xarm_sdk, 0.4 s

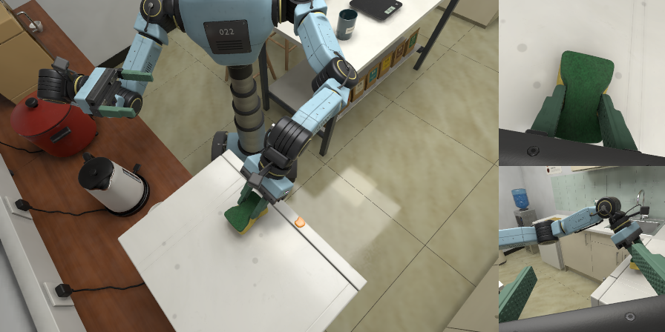R 464 -153 510, 8 99 -7, 99 -7 13, 110. L 676 99 339, 45 -46 -77, -72 -70 0, 38. Camera 880 179 969, -44 -12 -89, -6 99 -11
right.set_servo_cartesian([463.5, -153.0, 509.7, 117.3, -81.3, 148.5])
right.set_gripper_position(850)
left.set_servo_cartesian([675.5, 98.7, 339.2, -179.9, -39.7, -45.9])
left.set_gripper_position(294)

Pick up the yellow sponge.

right.set_servo_cartesian([463.1, -153.0, 509.9, 117.2, -81.2, 148.6])
left.set_servo_cartesian([676.9, 131.6, 376.9, -180.7, -40.7, -29.9])
left.set_gripper_position(278)
